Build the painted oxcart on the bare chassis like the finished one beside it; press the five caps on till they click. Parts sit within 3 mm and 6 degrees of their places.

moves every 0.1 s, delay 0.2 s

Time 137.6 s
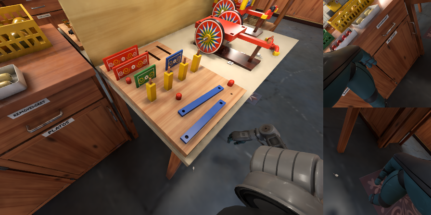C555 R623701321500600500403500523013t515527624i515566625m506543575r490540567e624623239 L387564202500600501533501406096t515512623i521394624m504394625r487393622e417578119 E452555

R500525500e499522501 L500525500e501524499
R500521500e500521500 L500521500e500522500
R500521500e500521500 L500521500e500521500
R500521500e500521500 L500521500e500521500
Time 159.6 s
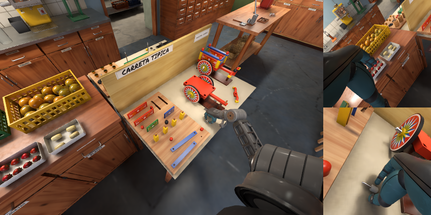C555 R584683355502600502447500585015t515526625i515567626m507545572r490540566e612636246 L387563202500600501533501406096t515512623i521394624m504394625r487393622e417578119 E452555

hold
R501490501496499506500m500500502
R503482501492499513500
R506481500488499519500m500500501
R506487497485499523500
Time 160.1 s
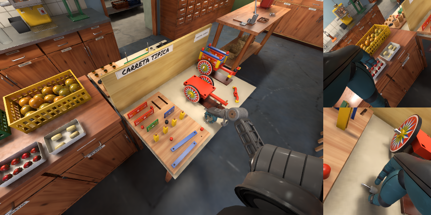C555 R584680355495600498446500584014t516526625i515567626m506544573r490540566e613635247 L387563202500600501533501406096t515512623i521394624m504394625r487393622e417578119 E452555

R507493497484499525500
R508498499484498525500
R508505504483498525500
R508511510484499524500
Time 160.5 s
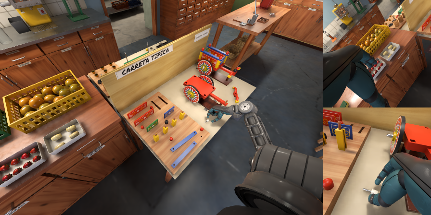C555 R586675353463590476445500584014t516526625i515567626m506544574r490540566e615634255 L387563202500600501533501406096t515512623i521394624m504394625r487393622e417578119 E452555

R507514514488499519500
R506514514492500512500
R504509509496500506500
hold
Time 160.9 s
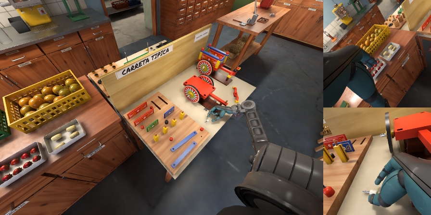C555 R588679357437565458444499583014t516526625i515567626m506544574r490540566e613634274 L387563202500600501533501406096t515512623i521394624m504394625r487393622e417578119 E452555

hold
hold
hold
R500501499t500501500i500499500
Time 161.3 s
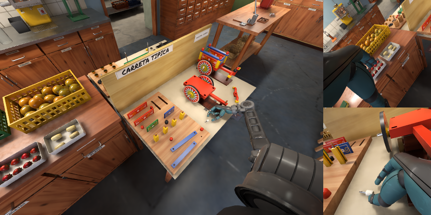C555 R589680358436564457444499583014t516526625i515567626m506544574r490540566e613634276 L387563202500600501533501406096t515512623i521394624m504394625r487393622e417578119 E452555

R498502498499501499500
R497503497499502499500
R497504497500503499500
R497504497
R497503497500501500500
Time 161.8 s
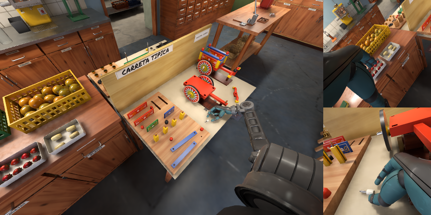C555 R588681357436564458445500583013t516527625i515567626m506544574r490540566e612634274 L387563202500600501533501406096t515512623i521394624m504394625r487393622e417578119 E452555

R496503497
R496503497
R496503497
R496503498
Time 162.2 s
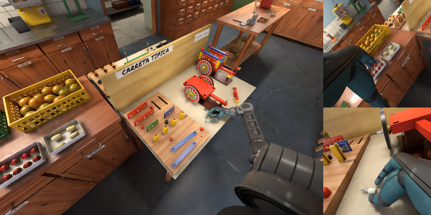C555 R587682356435564459447500585013t516527625i515567626m506544574r490540566e612635272 L387563202500600501533501406096t515512623i521394624m504394625r487393622e417578119 E452555

R496504498
R498505499
R500500500
Rt498500499
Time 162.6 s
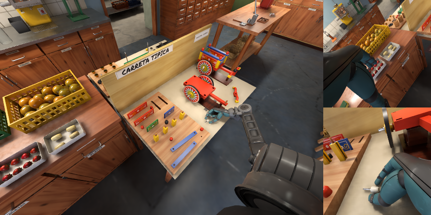C555 R585684355435564459447500585013t516527625i516566626m506544574r490540566e611636271 L387563202500600501533501406096t515512623i521394624m504394625r487393622e417578118 E452555

hold
hold
Rt499500500
hold
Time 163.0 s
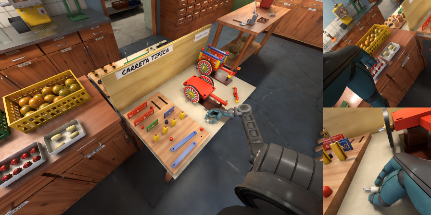C555 R585683355435564459447500585013t516527624i516566626m506544574r490540566e611636271 L387563202500600501533501406096t515512623i521394624m504394625r487393622e417578119 E452555

Rt499502500i500496500
Rt499504500i500495500
Ri500494500
Rt499504500i500494500
Rt499504500i500494500
Rt499504500
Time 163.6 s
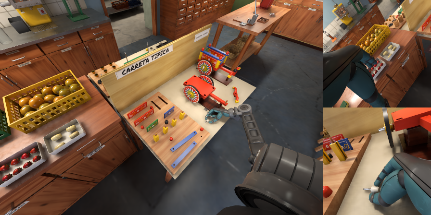C555 R585683355435564459447500585008t515530624i516562626m506544574r490540566e611636271 L387563202500600501533501406096t515512623i521394624m504394625r487393622e417578119 E452555

Rt499505500i500498500
R499500499t500505499i501493498
Rt500511496i502487495m500500497r500500497
Rt501511496i503485494
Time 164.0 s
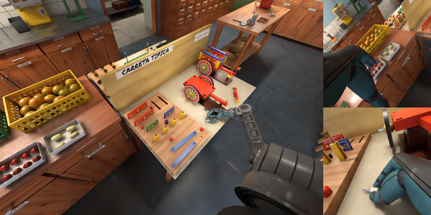C555 R585683355435564459447500585004t516532625i516558626m506544574r490540566e611636271 L387563202500600501533501406096t515512623i521394624m504394625r487393622e417578119 E452555

Rt500506498i501492497m500500497r500500497
Rt500507498m500500497r500500497
Rt501508498m500500497r500500497
Rm500500497r500500497
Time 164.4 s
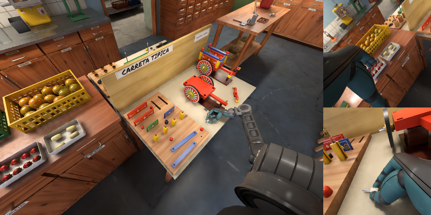C555 R585683355435564459447500585003t515532624i516556625m506544571r490540563e611636270 L387563202500600501533501406096t515512623i521394624m504394625r487393622e417578119 E452555

hold
Rt501507498i501494498m500500497r500501498
R500499500
R500498500t501506498i501495498m500500497
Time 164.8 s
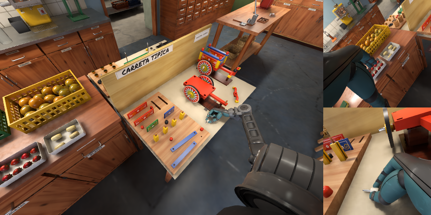C555 R585683355435564459447500585003t515532624i516556625m506544567r490540559e611636270 L387563202500600501533501406096t515512623i521394624m504394625r487393622e417578119 E452555

R500495500m500500499r500501499
R500492500
R500494500t500505499r500501500
Rm500500501
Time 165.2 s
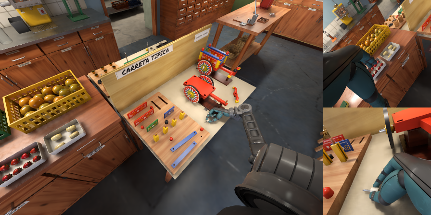C555 R585681355435564459447500585003t516532624i516556625m506544565r490542558e611636270 L387563202500600501533501406096t515512623i521394624m504394625r487393622e417578119 E452555

R500500500r500500501
Ri501496499
R500499501500500499500
R497488503502500495500
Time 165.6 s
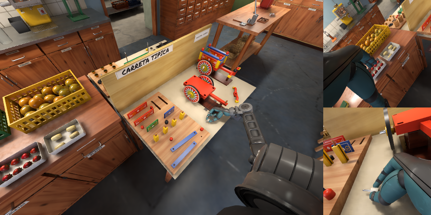C555 R585681355435564459447500585003t515532624i516556625m506544566r490542559e611636270 L387563202500600501533501406096t515512623i521394624m504394625r487393622e417578119 E452555

R493475507506499490500
R486468515511498484500
R479466522515497479500
R475468524517497476500
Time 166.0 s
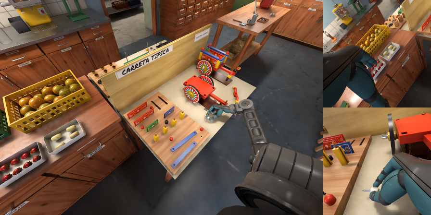C555 R583674357443573463446501584003t515532624i517557626m506544566r490542559e613635268 L387563202500600501533501406096t515512623i521394624m504394625r487393622e417578119 E452555

R476471523517497475500
R477473521517497476500
R478475521518497476500t502505499m500500501r500500501
R477478521518496476500
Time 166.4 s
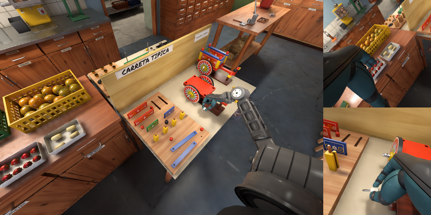C555 R574662368476595482442501582003t515532624i517557626m506544566r490542559e618631271 L387563202500600501533501406096t515512623i521394624m504394625r487393622e417578119 E452555

R476480522519496476500
R475483524519497477500
R474487526519497477500
R471494529519497477500
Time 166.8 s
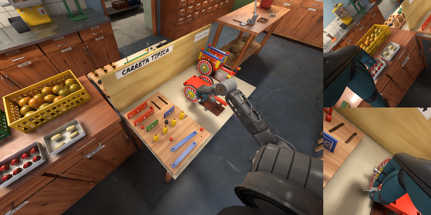C555 R565652379512599510438500578003t517533624i517557626m506544567r490542560e620626280 L387563202500600501533501406096t515512623i521394624m504394625r487393622e417578119 E452555

R469500532519497478500
R478508527516497482500t500506498i500494498
R490515518512498488500t500507498i500492498m500500499r500500499
R498515508506499494500t500508497i501491497m500500498r500500498
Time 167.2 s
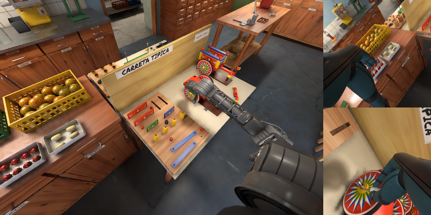C555 R553650394544581539434500575003t517533624i516557626m506544567r490542560e615621297 L387563202500600501533501406096t515512623i521394624m504394625r487393622e417578118 E452555

R500507502502499498500t500506498i501492497m500500497r500501497
Rt500504499i501495498m500500499r500501499
hold
Rm500500501r500499502
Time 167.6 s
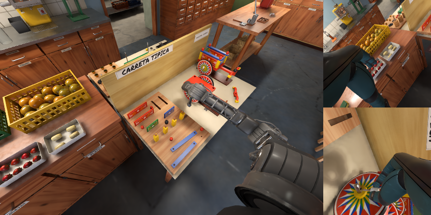C555 R553654396548576544433499574003t516532624i516556625m506545565r490542557e614622298 L387563202500600501533501406096t515512623i521394624m504394625r487393622e417578119 E452555

R499502501i500496499m500500502
R499504502
R499504501
R499503500
